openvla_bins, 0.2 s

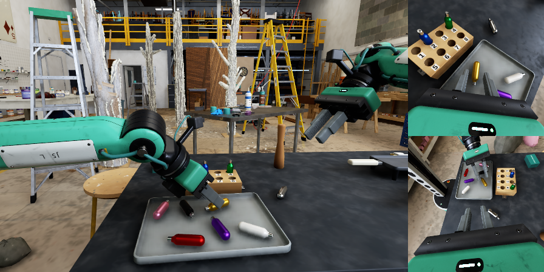R 241 -3 474, -68 73 -5, -30 -22 93, 23. L 17 134 482, 56 65 52, 55 17 -82, 36. Camera 274, 0 -97 -22

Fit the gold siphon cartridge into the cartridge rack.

128 128 128 128 128 128 54 128 135 130 129 128 127 83
